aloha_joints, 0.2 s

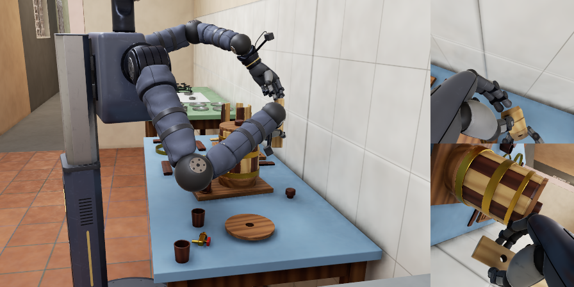R joints 5 43 -1 116 90 -63 -128, 508 -212 231, 86 33 -40, -43 88 -19, 33, tips 15 22 124, 24 70 125, 6 70 125, -10 43 56, -22 42 51. L joints 108 5 -100 92 73 -64 134, 536 -160 353, 1 -61 -79, -88 -37 28, 12, tips 15 -34 125, 24 -61 126, 7 -61 125, -10 -40 66, -21 -39 60. Torso joints 731. Base. Camera -213 -1278 559, 40 87 -27, 91 -41 2
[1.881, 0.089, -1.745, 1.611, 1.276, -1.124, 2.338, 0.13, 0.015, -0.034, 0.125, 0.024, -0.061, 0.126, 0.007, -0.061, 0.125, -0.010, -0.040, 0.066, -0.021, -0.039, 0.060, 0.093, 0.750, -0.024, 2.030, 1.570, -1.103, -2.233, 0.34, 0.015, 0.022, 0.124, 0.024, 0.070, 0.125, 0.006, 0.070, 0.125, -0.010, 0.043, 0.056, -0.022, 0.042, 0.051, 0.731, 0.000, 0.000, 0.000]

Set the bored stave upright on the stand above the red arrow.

[1.859, 0.062, -1.755, 1.593, 1.249, -1.116, 2.356, 0.00, 0.015, -0.038, 0.125, 0.024, -0.055, 0.126, 0.007, -0.056, 0.125, -0.010, -0.040, 0.066, -0.021, -0.039, 0.060, 0.092, 0.751, -0.023, 2.031, 1.570, -1.103, -2.233, 0.19, 0.017, 0.042, 0.119, 0.022, 0.059, 0.122, 0.005, 0.059, 0.122, -0.010, 0.044, 0.055, -0.022, 0.042, 0.051, 0.731, 0.000, 0.000, 0.000]
